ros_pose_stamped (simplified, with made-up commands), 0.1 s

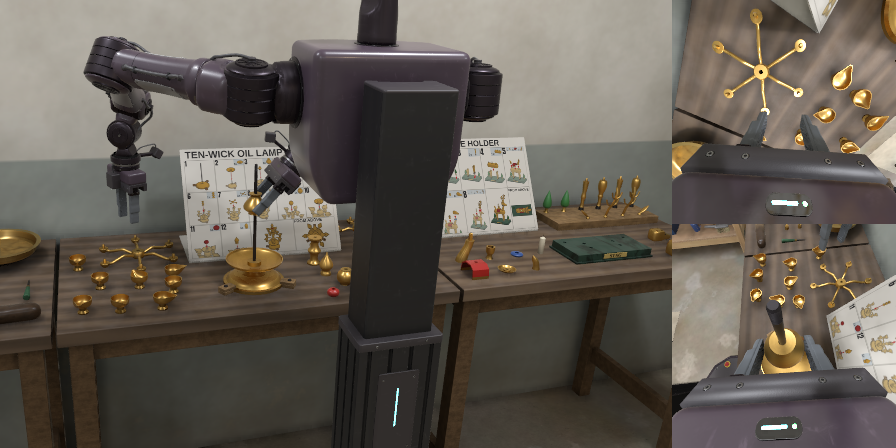R 405 138 982, -1 67 -74, 100 1 0, 56. L 542 423 924, 0 0 -100, -91 -41 0, 48. Base. Camera -1140 498 1536, 88 -32 -35, -32 -94 6
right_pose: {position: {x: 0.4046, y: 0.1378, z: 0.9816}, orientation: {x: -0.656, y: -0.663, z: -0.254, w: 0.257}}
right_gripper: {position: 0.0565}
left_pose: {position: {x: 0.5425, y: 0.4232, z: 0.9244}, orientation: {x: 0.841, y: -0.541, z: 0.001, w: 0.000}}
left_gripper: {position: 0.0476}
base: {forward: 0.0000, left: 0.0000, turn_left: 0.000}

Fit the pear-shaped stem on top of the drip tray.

right_pose: {position: {x: 0.4043, y: 0.1364, z: 0.9477}, orientation: {x: -0.656, y: -0.663, z: -0.255, w: 0.257}}
right_gripper: {position: 0.0442}
base: {forward: 0.0001, left: 0.0001, turn_left: 0.000}
